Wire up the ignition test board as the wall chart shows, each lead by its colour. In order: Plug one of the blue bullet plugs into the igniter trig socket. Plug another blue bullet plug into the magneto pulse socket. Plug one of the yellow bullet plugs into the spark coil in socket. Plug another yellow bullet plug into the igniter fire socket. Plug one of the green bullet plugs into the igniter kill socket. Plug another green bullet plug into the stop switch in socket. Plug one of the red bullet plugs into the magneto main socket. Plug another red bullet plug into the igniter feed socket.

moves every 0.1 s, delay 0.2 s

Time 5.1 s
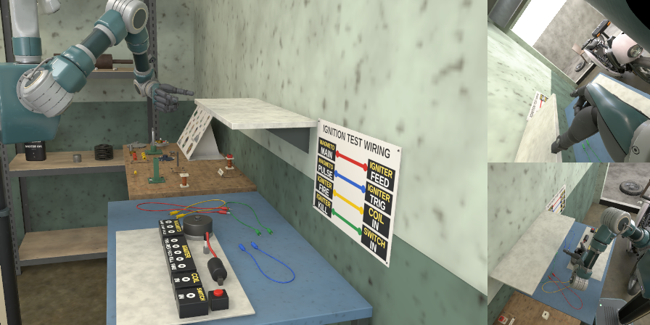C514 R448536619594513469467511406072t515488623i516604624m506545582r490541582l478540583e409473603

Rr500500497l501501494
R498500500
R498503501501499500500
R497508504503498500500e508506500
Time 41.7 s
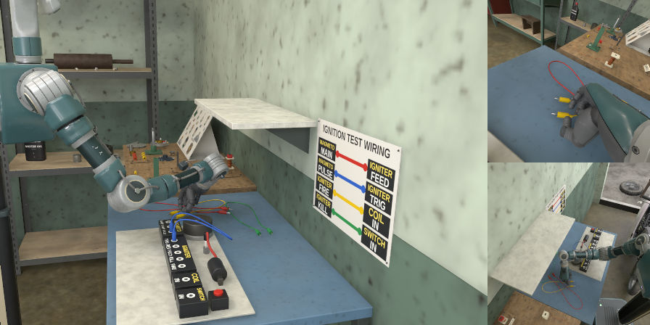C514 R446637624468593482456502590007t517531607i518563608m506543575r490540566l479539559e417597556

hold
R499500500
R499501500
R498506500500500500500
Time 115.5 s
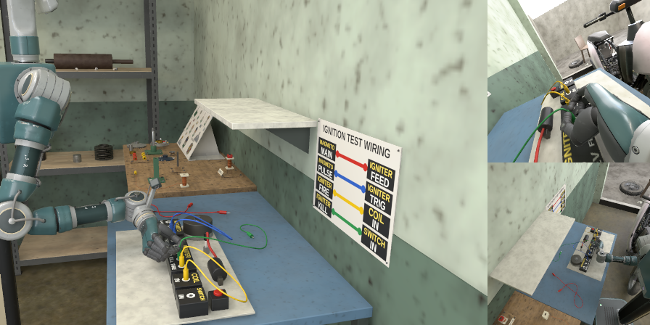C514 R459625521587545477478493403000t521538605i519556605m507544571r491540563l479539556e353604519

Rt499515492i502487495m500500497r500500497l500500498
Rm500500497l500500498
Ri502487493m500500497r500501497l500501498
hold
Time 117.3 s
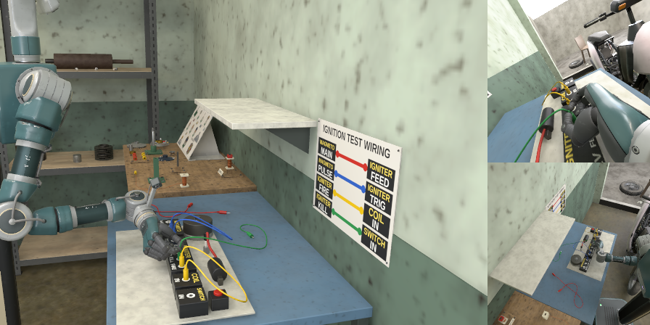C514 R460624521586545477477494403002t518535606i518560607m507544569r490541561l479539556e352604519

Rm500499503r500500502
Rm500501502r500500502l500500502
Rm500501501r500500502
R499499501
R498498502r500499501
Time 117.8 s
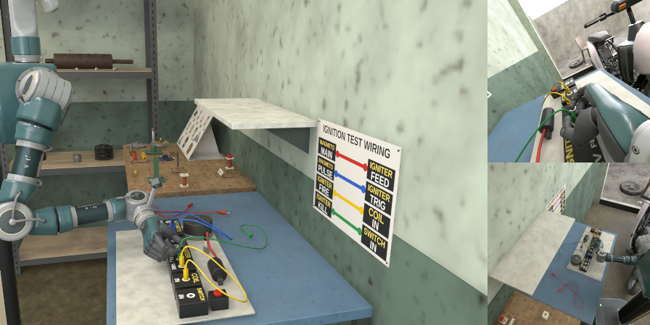C514 R460624521587545477478493403007t517531606i518562608m506543573r490541564l478539559e352604519

R497497502t500505500i500495500r500499501
R498498501
Ri500495500
Ri500497500
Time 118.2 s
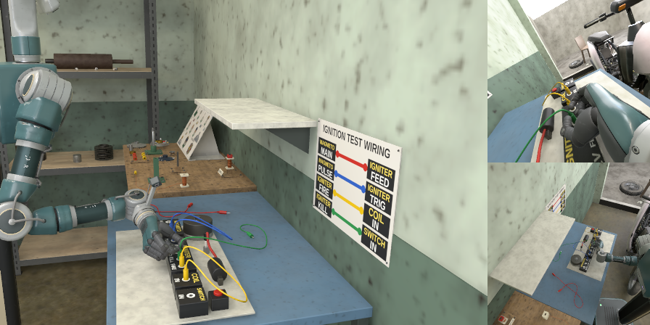C514 R459623522587544477478493403002t517535606i518559608m506544574r490540566l478539560e352604519

Rt500501500
Rt500501500
Rt501501498i501496498r500500499l501500499
Rt501505496i501493496m500500497r500500497l501500497
R499501501t501507496i502491495
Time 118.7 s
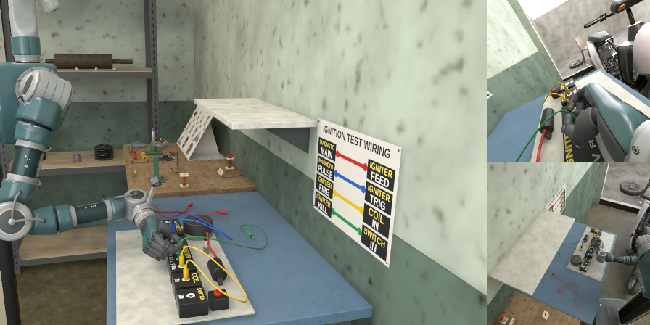C514 R459623521587545477478493403000t517537606i518557608m506544574r490540566l478539560e352604519

R499502501m500500497r500500497l501500497
R499504501t500506498i501493497m500500497r500500497l501500498
R499506501t500505498i501494498m500500497l500500498
R499507501t500503498i501495498m500500497r500500497l500500498
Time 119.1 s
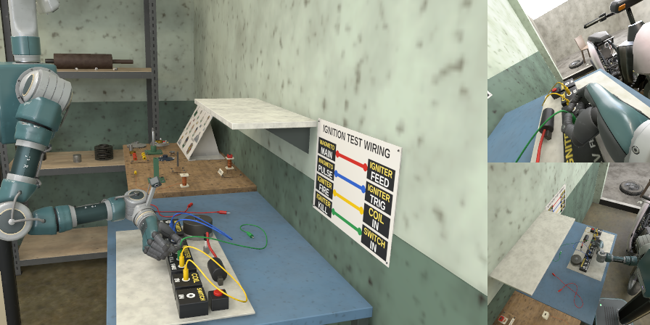C514 R459624521587544477478493403000t518537605i520554607m506544570r490540562l479539556e352604519

R499509502t499502499i500496498m500500497l500500498
R499509502t498501500i499497499m500500497r500501498l500501498
R499511502
R499513502m500501500r499502500l500501500e501500499
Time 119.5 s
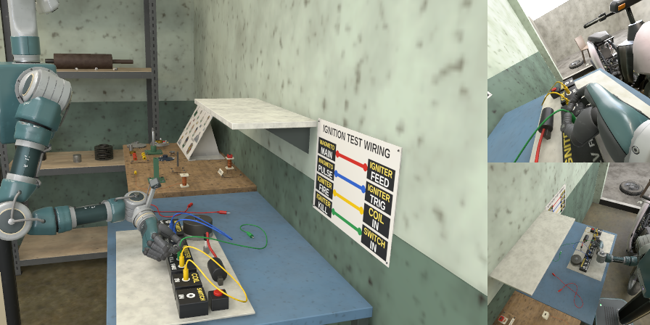C514 R459624521587543477477493403000t519537605i519554607m506544566r490540559l479540554e352604520

R499515502m500500501e501500499
R498517502
R498519503t499503500
R498521503t499504499i501496499m500501499r500501499l500500499
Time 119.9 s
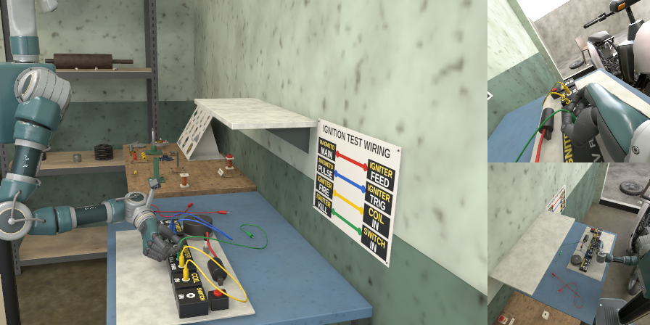C514 R460624521587543477477493403000t519537605i519554606m506544566r490542559l478541553e352604519

R501501501500500500500i501495499m500501498r500501498
Rt499505499i501494499r500501498l500501498
Rm500500498
Rr500500499
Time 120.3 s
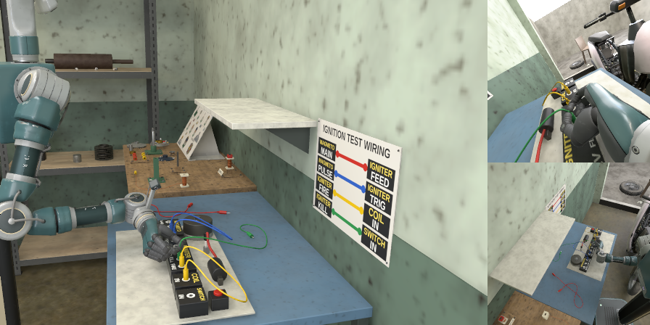C514 R460624521587543477478493403000t520537605i520554607m506545565r490542558l478541553e352604519

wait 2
R501500501t499503499i500496498r500501499
Rt499502500i500497499
Rt499501500i500498499m500500501r500500501l501499501
R501500501t499501500m500500503r500499503l501499502
Rt499500500i500499500m500499504r500498503l501499503
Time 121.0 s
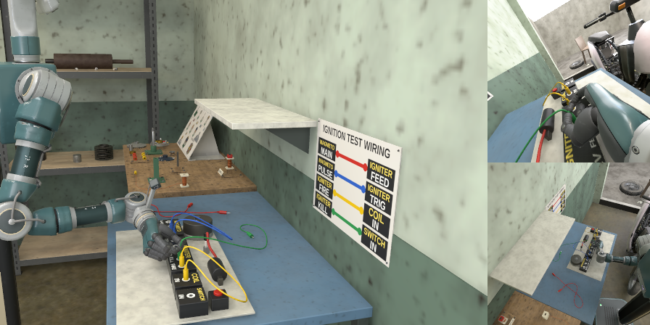C514 R460624521588542477477493403000t519537605i519554607m506545563r490543556l478542551e352604519

Rm500499504r500499503l501499503
Rm500500503
R500500501t499499501i499501500m500500502r500500502l500500502
R500499501t499497501i499505500m500500505r500500502l500499502
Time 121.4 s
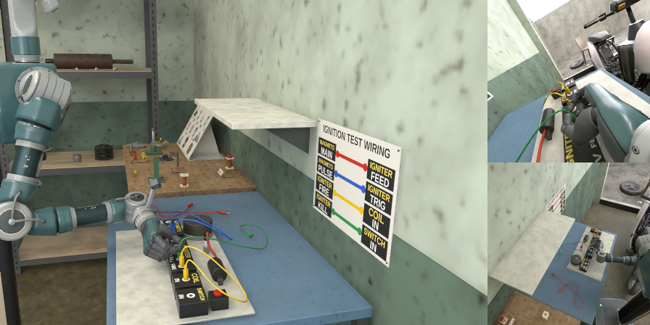C514 R460624521588542477477493403000t518536605i519554608m506544568r490542561l479540555e352604519

Rt500496501i499508500m500500505r500501503l501498503
Rt500496500m500500504r500500502l501499503
Rr500500502l500500502
hold
Rr500499501l500500501
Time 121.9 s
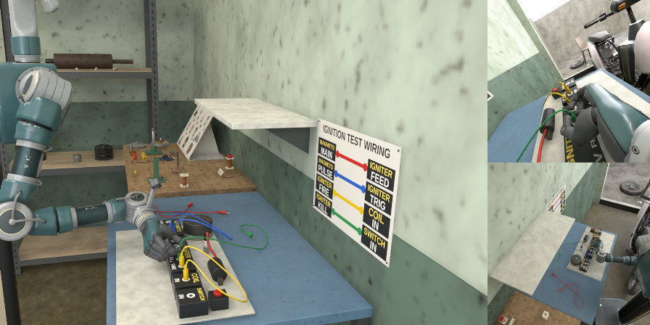C514 R460624521588542477478493403006t518532606i518562608m507544574r490542564l479539559e352604519

R498498501r500499501
R497496501t500502500i500497500r500499502
Rt500505500i501495500r500499501
hold
Ri500496500
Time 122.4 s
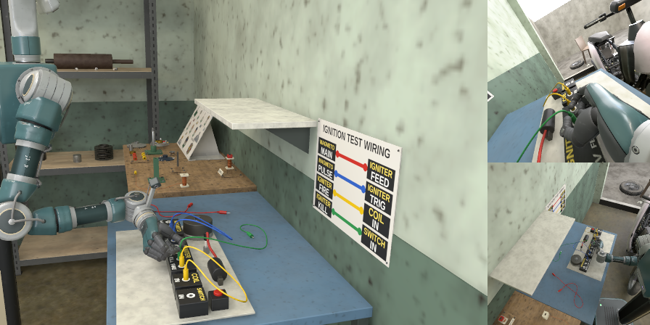C514 R460623521588542477478493403005t518532606i518561608m507543574r490541566l479539560e351604519

hold
Rt500501500
Rt500499499i500498499
Rt500504497i501493496m500500498r500500498l500501498
Rt501509495i502489494m500500497r500500497l501500497
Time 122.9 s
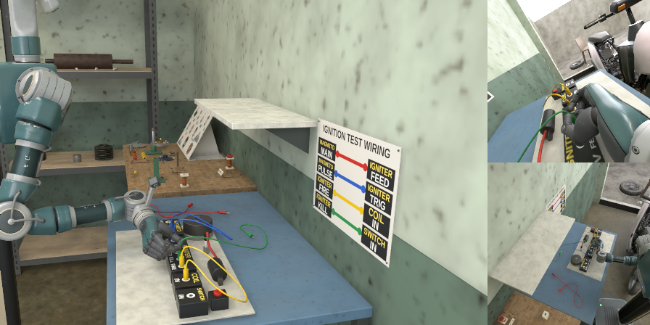C514 R459623521588542477478493403000t518536606i519556608m507543574r490540566l479539560e351604519

R499502501m500500497r500500497l501500497
R499504501t500506497i501494497m500500497r500500497l501501497
R499506502t500505498i501495498m500500497r500500497l501500497
R499507502t500503499i501496498m500500497r500500497l500500498
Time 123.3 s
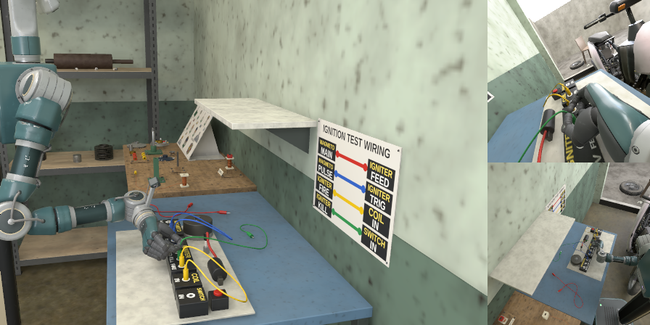C514 R460623521588542477477493403000t518537605i519553607m507544571r490540563l479539557e351604519

R498509501t499502500i500497499m500500497r500500497l500500498
R499510501t499501500m500500497r500501498
R499510501i500498499m500501498l500501499
R499512502i500498500m500501500r499502500l500501500e501499498
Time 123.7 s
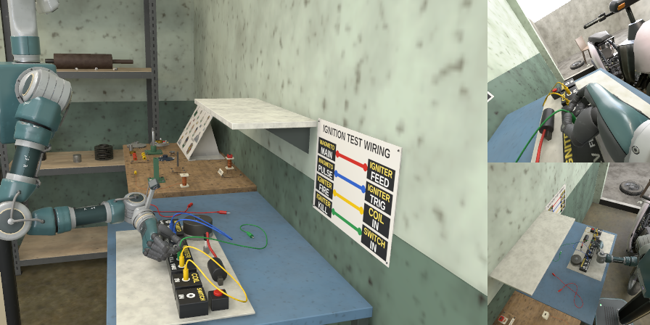C514 R459624521588541477477493403000t519537605i519554607m507544566r490540559l479540553e351604520

R498514502t498501500m500500502r499501501l500501501
R498516502t498502500i500497500l500500501
R498518502t499503500m499500500r500501500
R498520502i501496499m500501498r500501498l500500499
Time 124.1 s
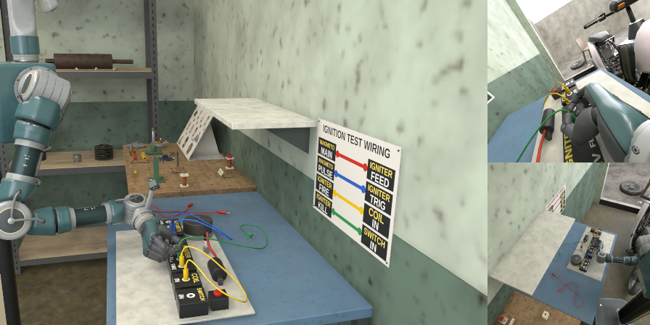C514 R460624521588540477477493403000t519537605i519554606m507544567r490542559l478541554e352604519

R498522502t499504499m500500497l500501498
R501500501500500500500t498505499i500495499m500500497r500501498
Rr500501498l500501498
R502501500m500501499
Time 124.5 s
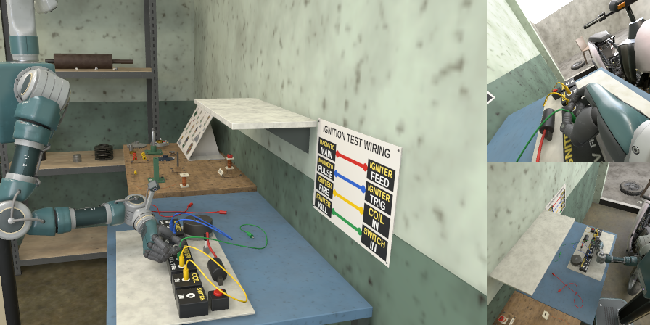C514 R460624521588541477478493403000t520537605i520554606m506544564r490543558l478541552e352604519

hold
hold
hold
R500501501t500503499i501496498
R500500501t499502500i500497499
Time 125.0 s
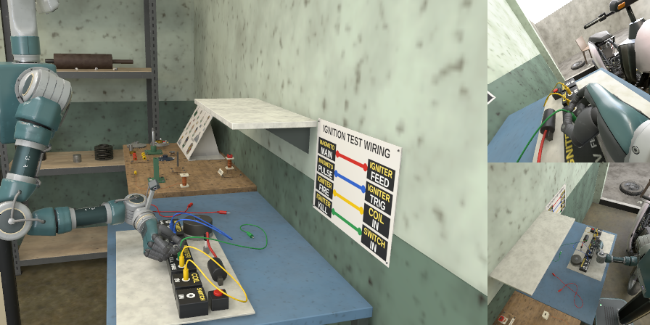C514 R460624521589540477478493403000t519537605i519554607m506545563r490543556l478542551e352604519

Rt499501500m500499501r500499501l501500501
Ri500498500m500499502r500499502l501499502
Rt499501500m500499503r500499503l501499503
Rt499500500m500500504r500499503l501499503
Ri500499499m500500502
Rt499499501i500501500m500500502r500500502l500500502
Rt499496502i499506500m500500502r500499504l500500502
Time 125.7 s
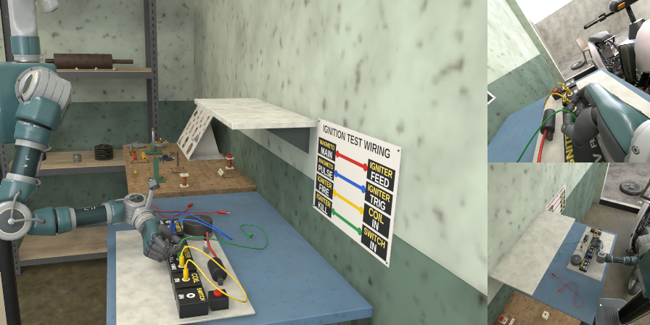C514 R460624521589540477477493403000t518536606i519554608m507544567r490542560l479540555e351604519

Rt499494501i499509500r500499505
Rt500494501i499508500m500500502r500498504l500500502
Rt500497499m500500502r500500502
Rm500500505r500500501l500500502
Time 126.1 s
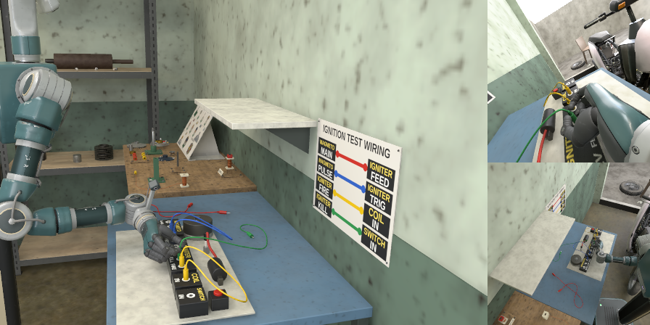C514 R460624521589540477478493403008t517531607i518563608m507544569r490540565l478540557e352604519

hold
Rl500499501
hold
hold
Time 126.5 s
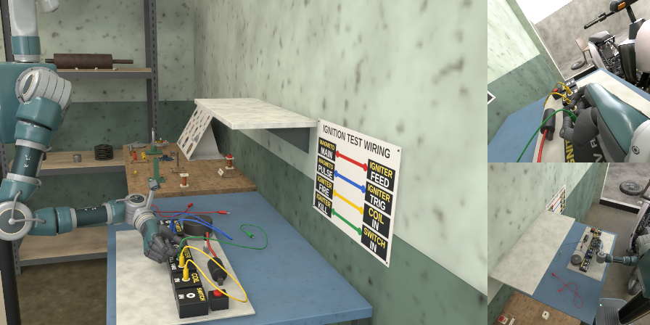C514 R460624521589540477478493403009t518530606i518564608m507544574r490540566l478540559e352604519

R492495503499500501500t500501500i500498499
R485489505498499502500t500504499i500496498m500500498r500500498l501500499
R483483506495497504500t500501500i500499500m499500500r499500500l501500501
R485479506491494507500r500500501e492490485
R490477507488493510500r500500501e497490482
